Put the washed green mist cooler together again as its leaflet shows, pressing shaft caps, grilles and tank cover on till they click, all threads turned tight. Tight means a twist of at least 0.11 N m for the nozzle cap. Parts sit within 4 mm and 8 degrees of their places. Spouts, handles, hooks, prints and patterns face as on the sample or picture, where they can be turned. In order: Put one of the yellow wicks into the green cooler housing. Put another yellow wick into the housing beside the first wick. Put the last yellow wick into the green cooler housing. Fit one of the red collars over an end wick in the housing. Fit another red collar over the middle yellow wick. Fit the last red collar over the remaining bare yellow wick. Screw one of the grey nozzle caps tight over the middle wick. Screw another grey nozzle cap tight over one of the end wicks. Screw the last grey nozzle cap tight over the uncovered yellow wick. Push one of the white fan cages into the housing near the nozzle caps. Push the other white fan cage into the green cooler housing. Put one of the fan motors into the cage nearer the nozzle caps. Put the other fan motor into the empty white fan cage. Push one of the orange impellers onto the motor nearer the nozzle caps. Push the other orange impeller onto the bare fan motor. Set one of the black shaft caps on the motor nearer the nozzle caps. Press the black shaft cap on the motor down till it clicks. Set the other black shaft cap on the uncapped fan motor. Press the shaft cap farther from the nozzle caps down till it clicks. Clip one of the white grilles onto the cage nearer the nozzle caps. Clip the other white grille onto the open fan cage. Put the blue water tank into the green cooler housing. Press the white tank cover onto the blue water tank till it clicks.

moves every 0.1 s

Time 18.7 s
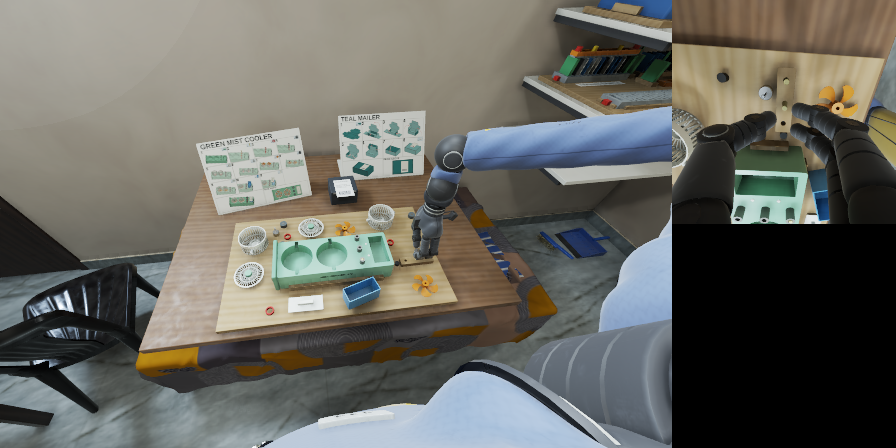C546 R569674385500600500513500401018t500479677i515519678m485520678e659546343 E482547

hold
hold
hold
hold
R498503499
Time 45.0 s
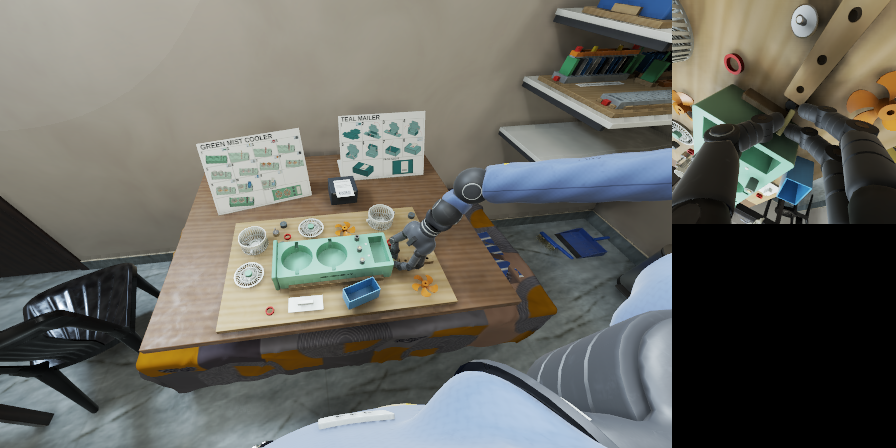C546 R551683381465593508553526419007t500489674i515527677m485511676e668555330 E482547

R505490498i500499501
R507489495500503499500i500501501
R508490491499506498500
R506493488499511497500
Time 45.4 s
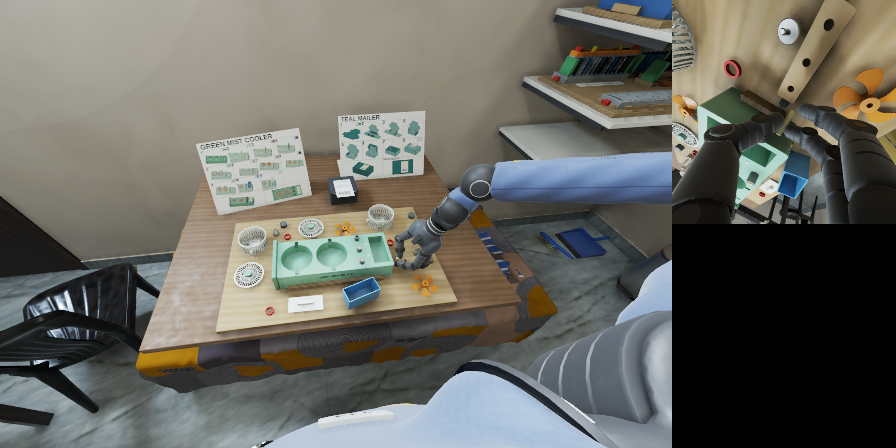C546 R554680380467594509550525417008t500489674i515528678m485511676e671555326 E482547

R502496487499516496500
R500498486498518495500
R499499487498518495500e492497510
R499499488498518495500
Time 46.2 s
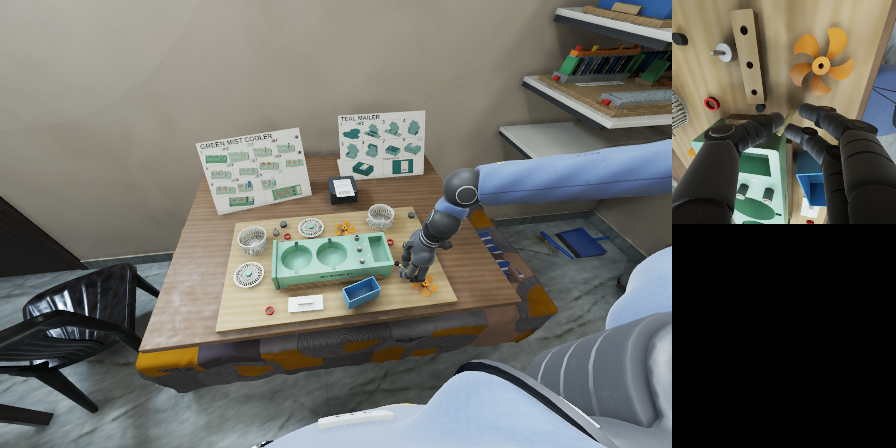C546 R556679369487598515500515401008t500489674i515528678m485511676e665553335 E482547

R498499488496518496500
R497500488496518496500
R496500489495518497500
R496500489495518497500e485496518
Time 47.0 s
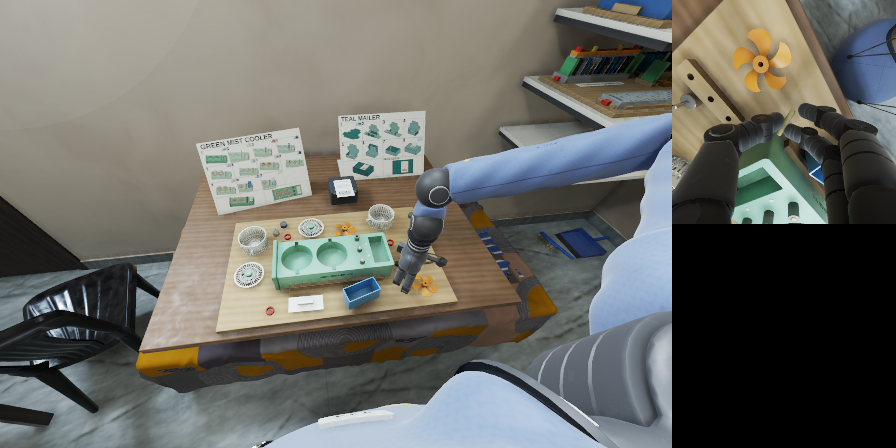C546 R553680360500600504449504414008t500489674i515528678m485511676e652551350 E482547

R491500492495518499500
R491501493495518499500
R491502494495518499500e491501509
R490504495495517500500e494502507
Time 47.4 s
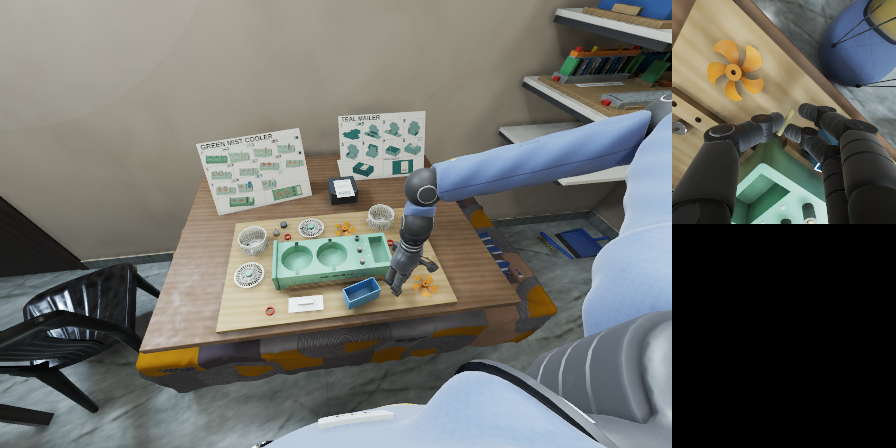C546 R549682358502600496427499431008t500489674i515528678m485511676e646552355 E482547

R491507495495516501500e497503503
R494509495496511501500
R497509497498506500500
R499509499
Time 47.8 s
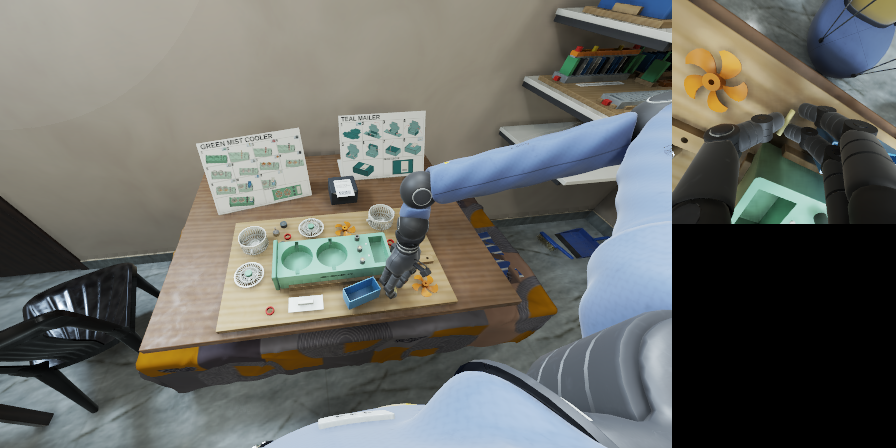C546 R547686357500600491418495442008t500489674i515528678m485511676e644553358 E482547

R499507499
R499506499
R499505499
R499502499
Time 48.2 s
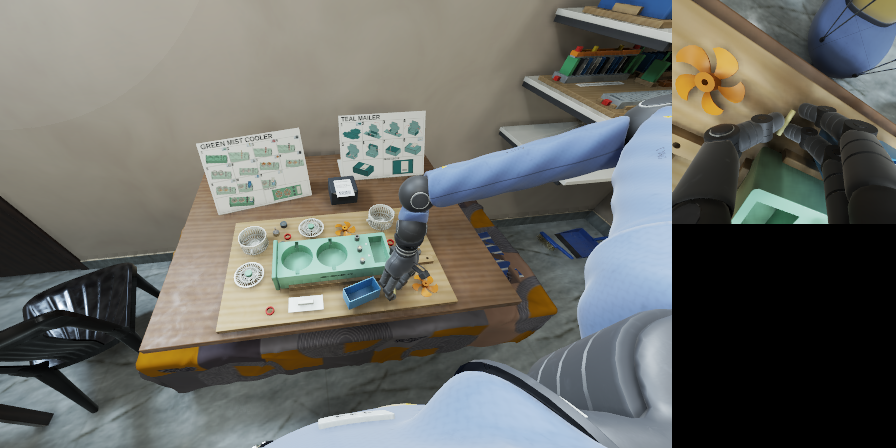C546 R547689357500600491419495442008t500489674i515528678m485511676e643555358 E482547

R499500499
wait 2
Rm500496498
Rt500501500m500498500
Rt500499500m500501500
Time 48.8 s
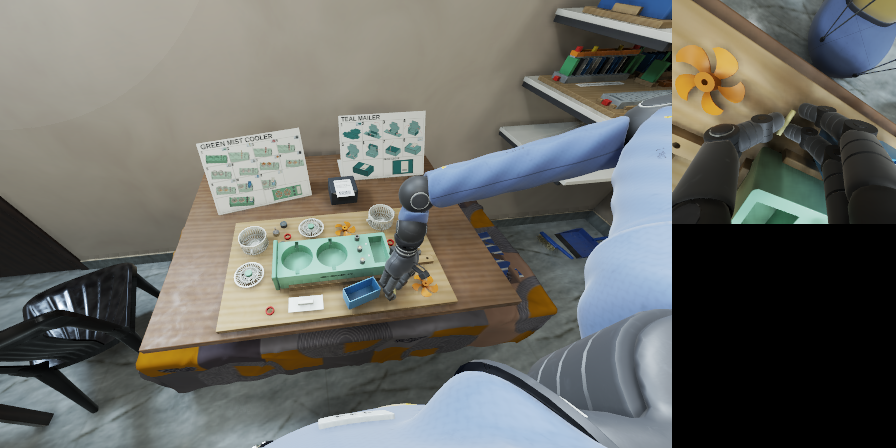C546 R547689357500600491419495442008t500489674i515528678m485511676e643555358 E482547

Rt500498500i500502500m500502500
Rt500496500i500504500m500504500
Rt500495500i500505500m500505500
Rt500484502i500506500m500514502
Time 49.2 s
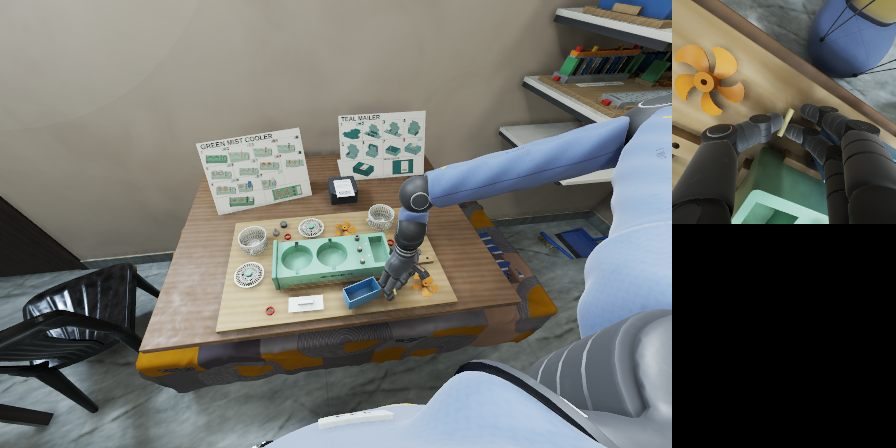C546 R547689357500600491419495442013t500487673i515531678m485513675e643555358 E482547

Rt500481503i500503500m500517502
Rt500480504i500499500m500518503
R500500499t500483503i500495500m500514502
Rt500488503i500498500m500506501
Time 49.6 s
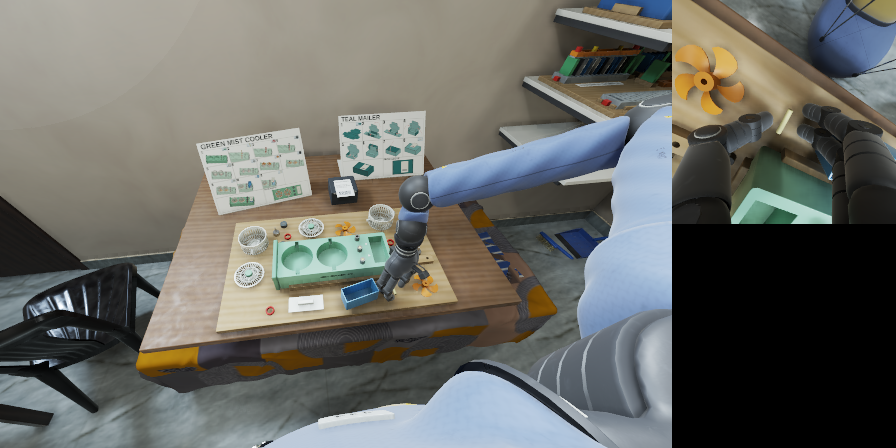C546 R547689357500600491419495442034t500474674i515533678m485529678e643555358 E482547

Rt500495502i500499500m500502500
Rt500506499i500494498m500492498
Rt500516496i500486496m500484496
Rt500525490i500479493m500477493
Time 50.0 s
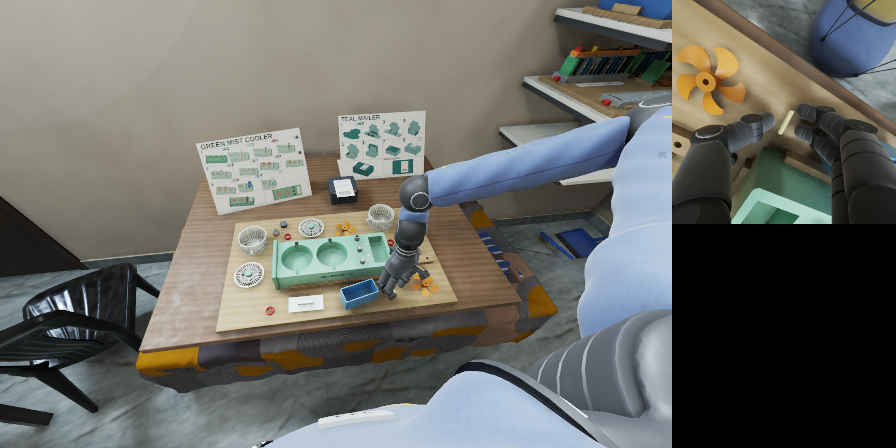C546 R548689357500600492419495442018t500481673i515522675m485522675e643555358 E482547

R499498498t500521492i500484495m500483495
R499492498t500485506i500509504m500509504
R499487499500501500500
R499484499501503500500
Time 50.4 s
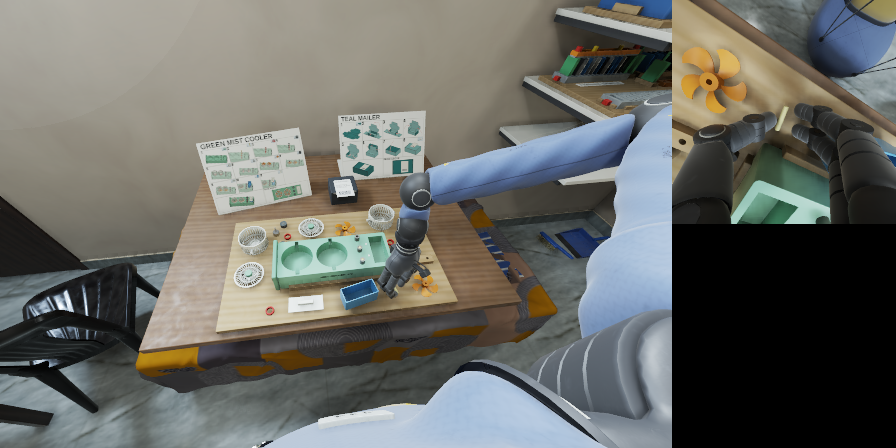C546 R547686357500600492418495443026t500475676i515524678m485524678e644554358 E482547

R499484498501508500500m500506501
R500485498502513500500
R500485499503516500500t500499500
R499485499503517499500
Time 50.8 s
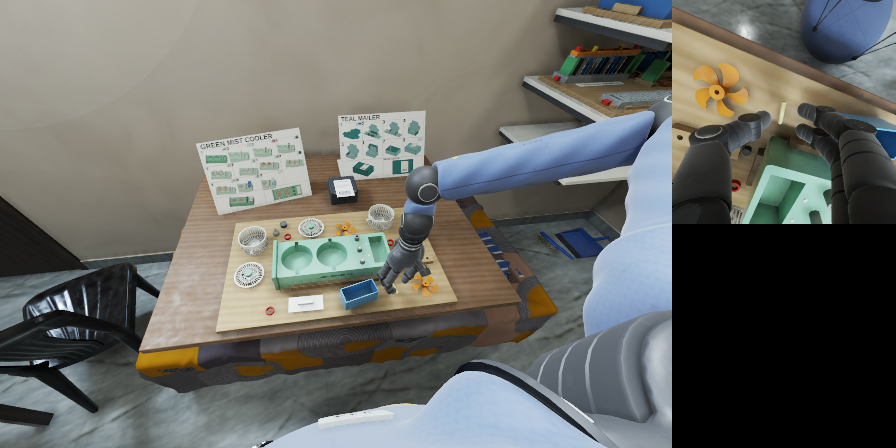C546 R547679357499600495408497460033t500471677i515527678m485527678e647552355 E482547

R499486498502517499500e503492497
R499486498502517499500
R499486499503517499500
R499486499503516499500
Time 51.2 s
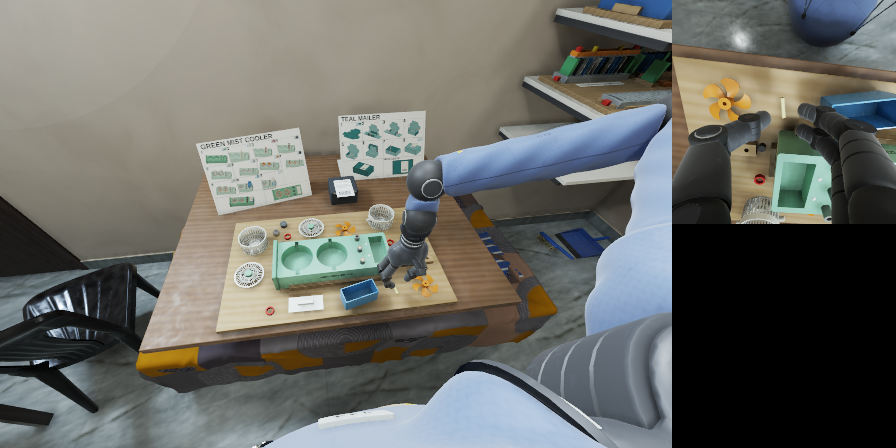C546 R547675357499600499402499482034t500471677i515527678m485528678e648549354 E482547

R499487498501512499500
R499490498500506499500
R499494499
R499498499500501500500
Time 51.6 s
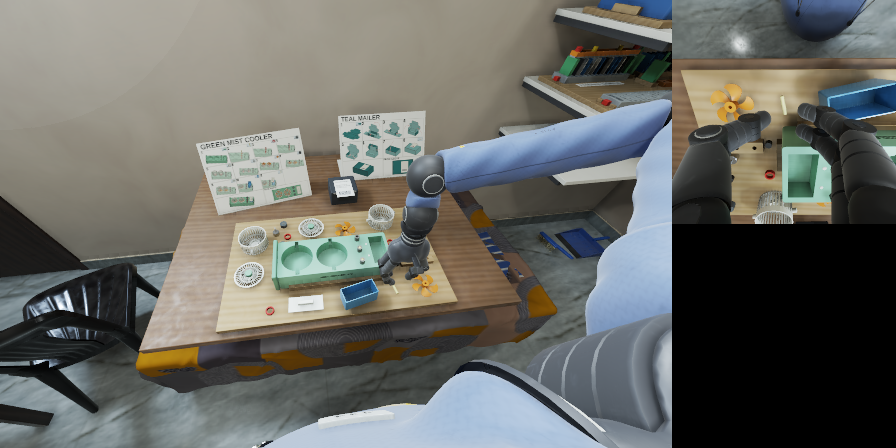C546 R547671357500600500400500494034t500471677i515527678m485528678e648548354 E482547

R499499499
hold
hold
Rt500497501i500503501m500502501
Rt500484505i500516504m500516504
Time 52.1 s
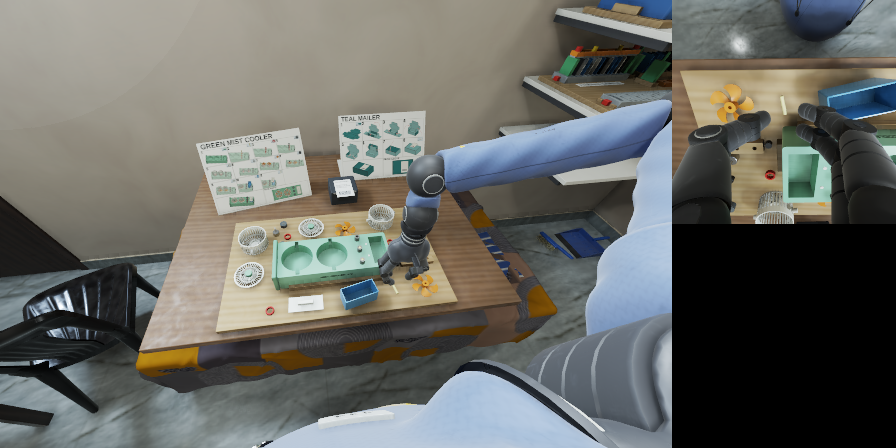C546 R547671357500600500400500494035t500471677i515528678m485528678e648548354 E482547

Rt500466506i500533504m500535505
Rt500450501i500551500m500553500
Rt500453495i500547496m500542497
Rt500471494m500528495
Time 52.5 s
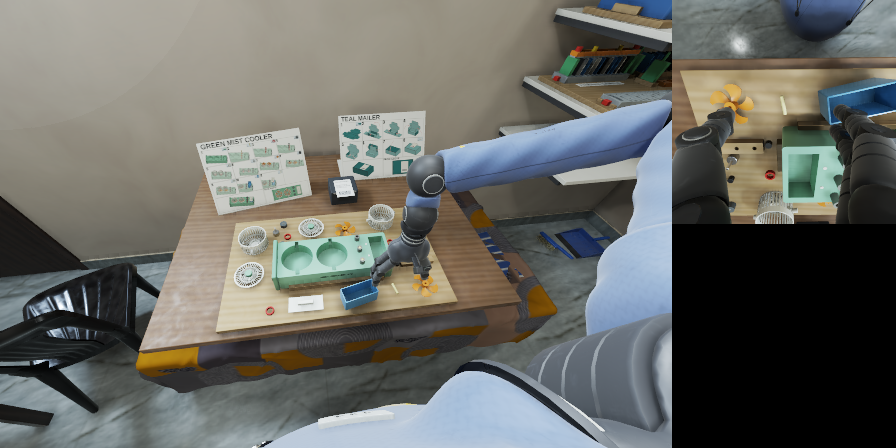C546 R547671357500600500400500494144t500415679i515582680m485581681e648548354 E482547

Rt500487496i500514497m500513497
Rt500495498m500507498
hold
Rt500507500i500492500m500493500
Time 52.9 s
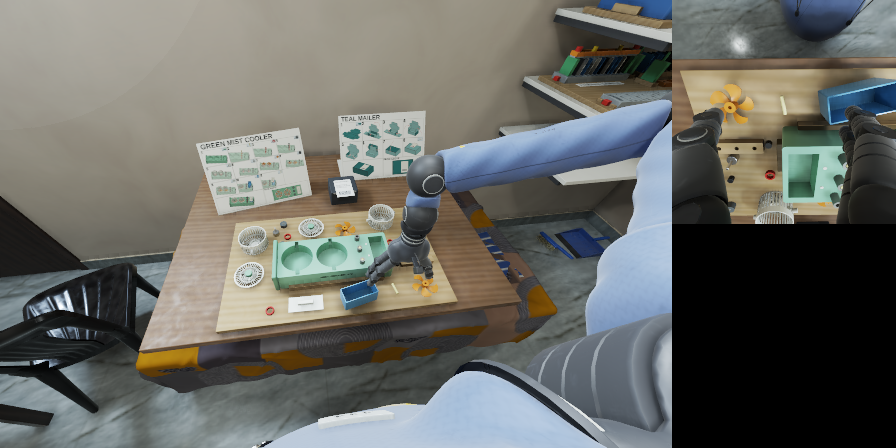C546 R547671357500600500400500494152t500408677i515591678m485590678e648548354 E482547

Rt500512500i500487500m500488500
Rt500512499m500489499
R500499499t500509499i500491499m500490499
Rt500507500i500490500m500489500
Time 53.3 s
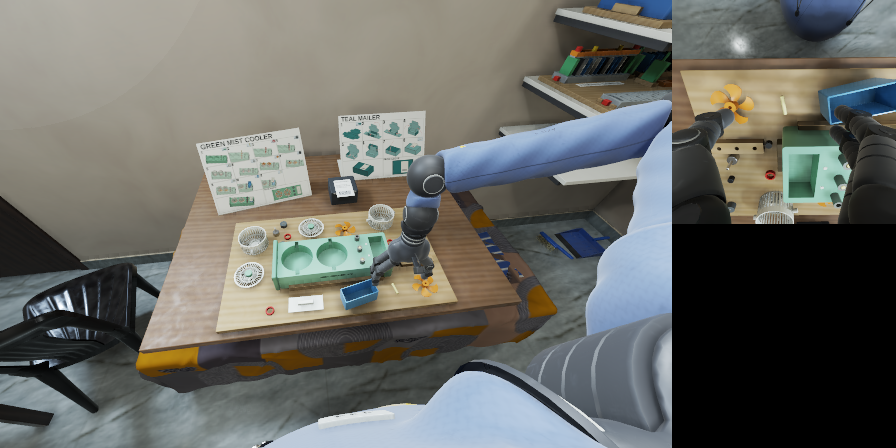C546 R547671357500600500400500494129t500423676i515575678m485575678e648548354 E482547

R500499499501499500500t500506500i500489499m500488500
R499500498t500506500i500489500m500488500
R499500498500499500500t500507500i500489500m500488500
Rt500507500i500488500m500488500
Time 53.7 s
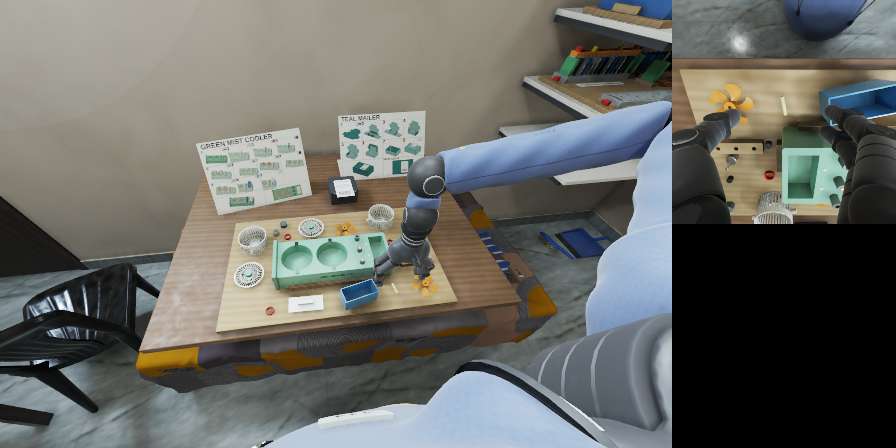C546 R547671357500600500400500493107t500431677i515561678m485560678e648548354 E482547

R500499499500499500500t500508500i500488500m500488500
R500499499500498500500t500509500i500488500m500488499
R500499499500498500500t500509500i500488496m500488494
R499499499t500509500i500488490m500488488
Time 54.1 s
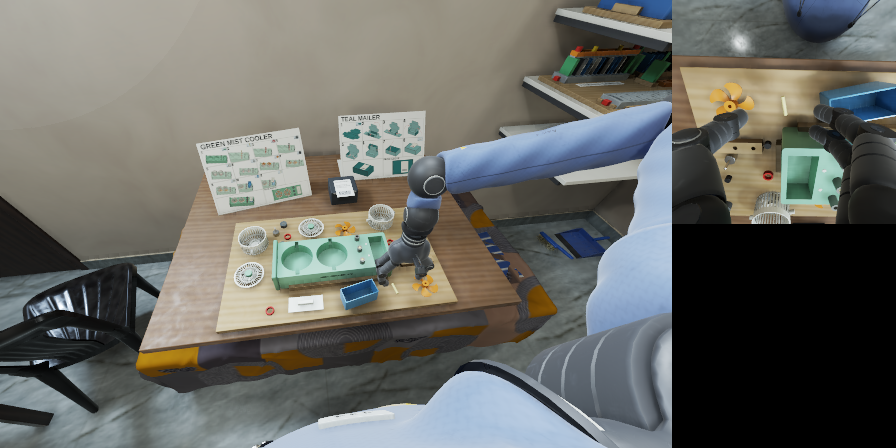C546 R548672357500600500400500490081t500442677i515546676m485544674e648549354 E482547

R499500499500498500500t500509500i500487484m500487484
Rt500509499i500489486m500489488
R500499498500498500500t500512492i500489492m500490494
R500499498t500512487i500490497m500491498
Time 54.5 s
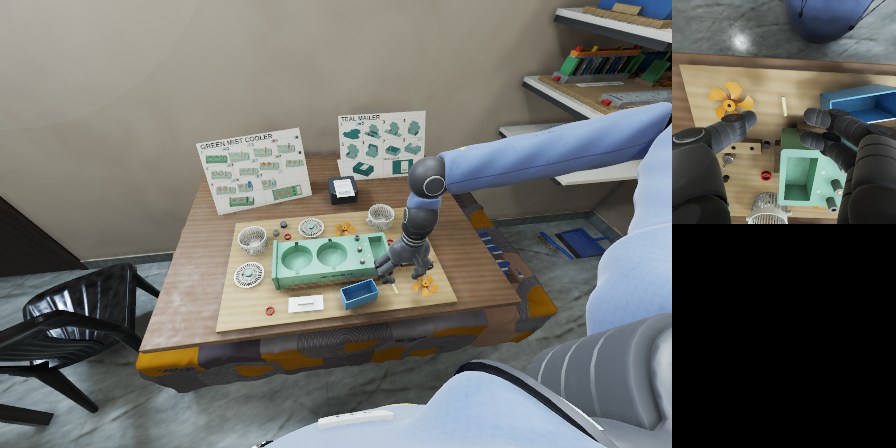C546 R548672356499600500401499488052t500455672i515531661m485529660e649549354 E482547

R500500499501498500500t500512484i500488499m500494499
Rt500511489i500495500m500495500
R499499498500498500500t500509495i500495500m500495500
R499499498t500507499
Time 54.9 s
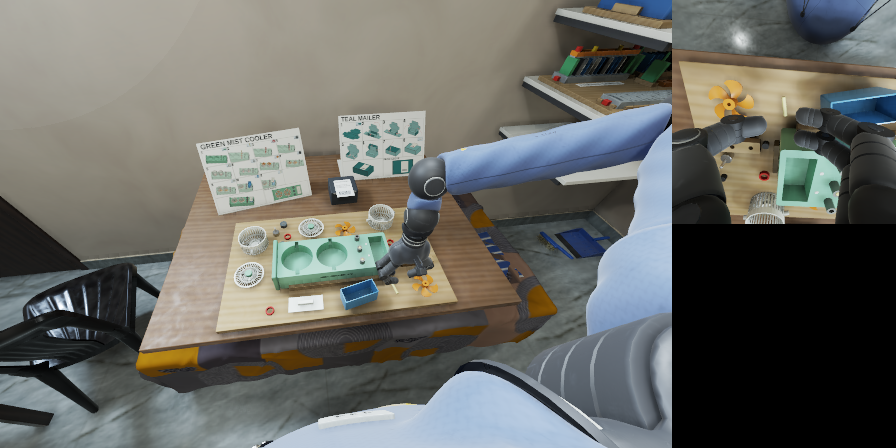C546 R548672356499600500401499485031t500469659i515522660m485523660e649549353 E482547

R500500499500499500500t500506500m500497500
R500500499500498500500t500506500
Rt500503499
R499499498500498500500t500506497i500495498m500496498
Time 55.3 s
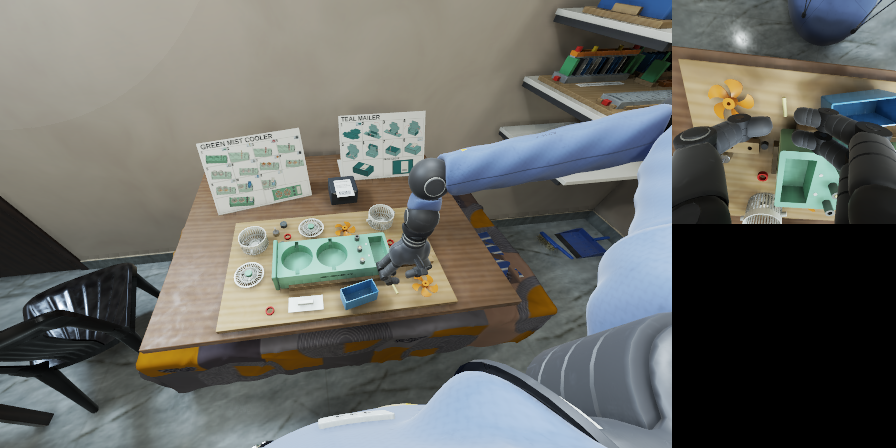C546 R548673356499600500401499483023t500475658i515520660m485521660e649549353 E482547

Rt500501500i500499500m500499500
R500500499500498500500t500505499i500496499m500496499
Rt500501502i500502501m500502501
R500499499500499500500t500501501
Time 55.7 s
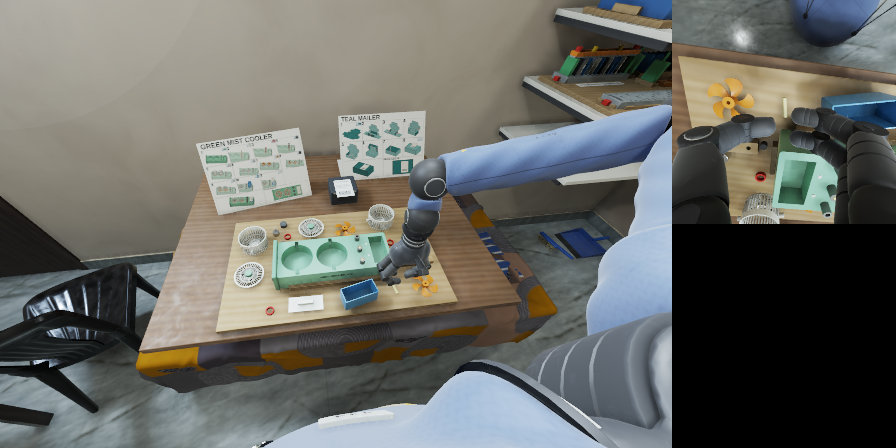C546 R548673356499600500402499481016t500479658i515518659m485518659e649550353 E482547

R500499498500498500500t500499501i500503501
hold
R499500498500498500500
R499500499
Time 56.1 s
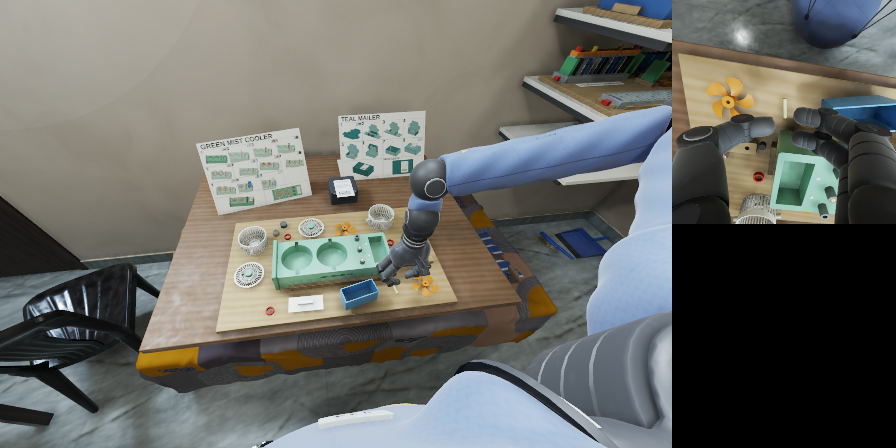C546 R548674356499600499403499478020t500478659i515520660m485520660e649550353 E482547

R500500499500498500500
hold
R500499498501498500500
hold
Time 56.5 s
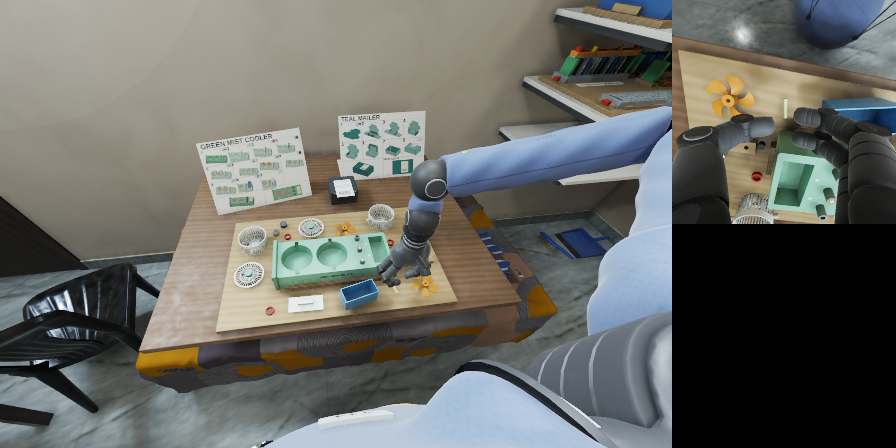C546 R549674356499600500403499475020t500478659i515520660m485520660e650550353 E482547

R499499499500499501500
R499500499500498501500
R500500498500498500500
hold
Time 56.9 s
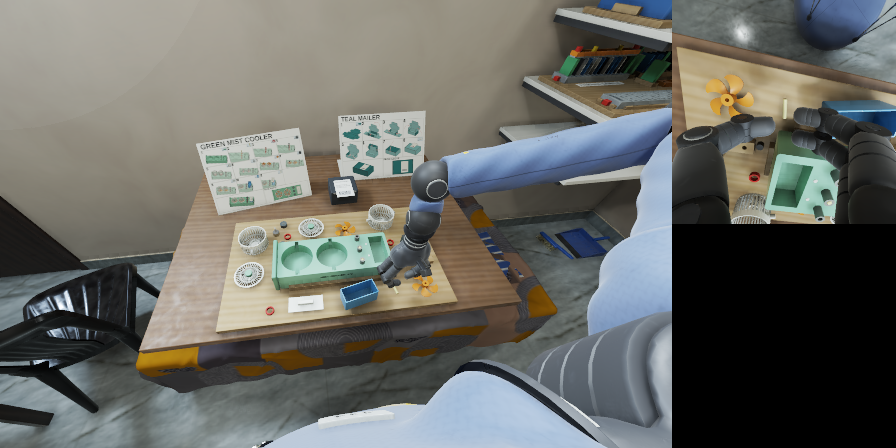C546 R549674356498600500404498473020t500478659i515520660m485520660e650550352 E482547

R500499499500499500500e502498498
R500500499500498500500
hold
R500500498500499500500
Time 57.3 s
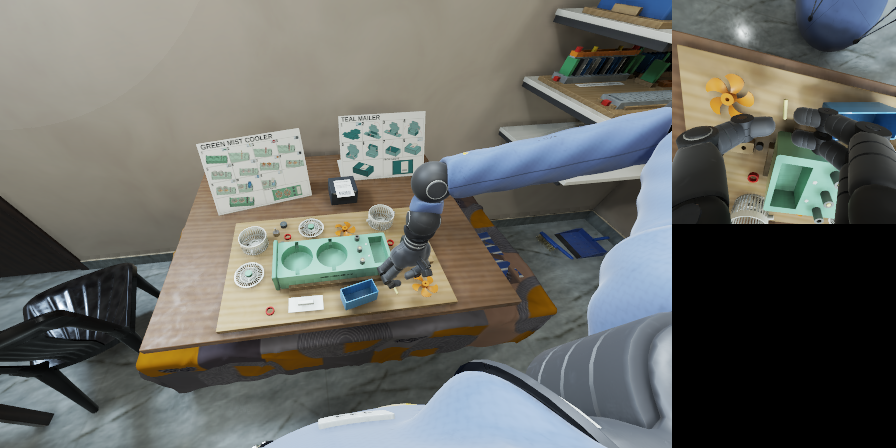C546 R549675356498600500404498471020t500478659i515520660m485520660e650550352 E482547

hold
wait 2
R499499499
R499499499500499500500
hold
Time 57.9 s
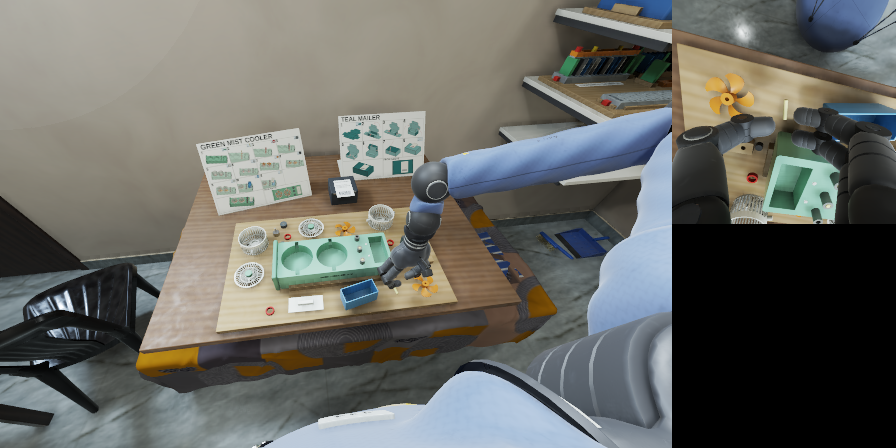C546 R549675356498600499405498470020t500478659i515520660m485520660e650550352 E482547

hold
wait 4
R499502499
R499506499
R500509498
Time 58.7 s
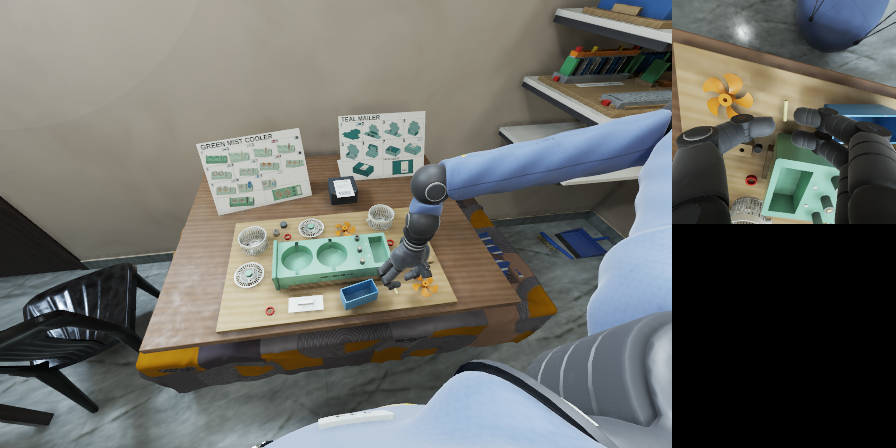C546 R549677356498600499405498470020t500478659i515520660m485520660e650551352 E482547

R500510498
R500511499
R499511499
R499509499
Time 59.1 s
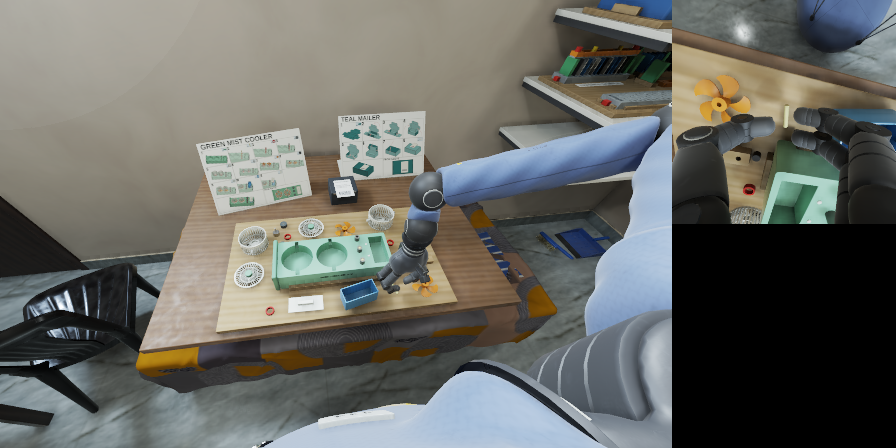C546 R549683356498600499405498470020t500478659i515520660m485520660e649554353 E482547

R499505499
hold
hold
hold
R499503499
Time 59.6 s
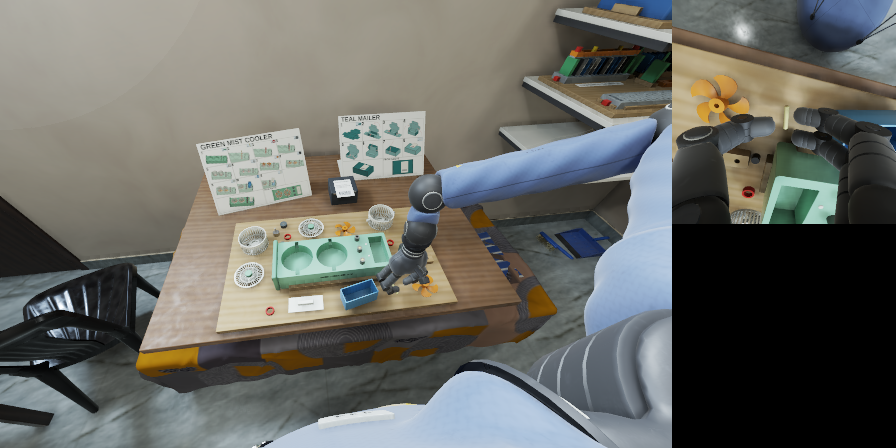C546 R549684356498600499405498470020t500478659i515520660m485520660e649555353 E482547

R499507500
R499513500
R499516500e498507501
R499516499e498507501
